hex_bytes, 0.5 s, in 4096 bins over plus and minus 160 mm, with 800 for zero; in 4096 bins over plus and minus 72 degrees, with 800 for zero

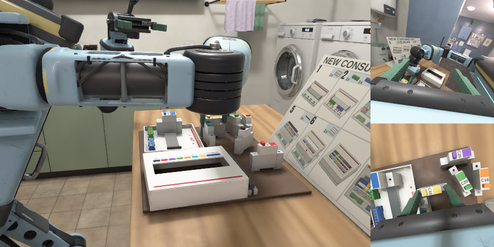R 86 275 814, -6 94 34, 98 0 19, 59. L -118 2 905, 58 7 -81, -81 -7 -59, 110. Base. Camera 344, 0 33 94, 100 1 0

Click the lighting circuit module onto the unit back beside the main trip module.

8037FF7F9800800800B01800800800800800800000800800800
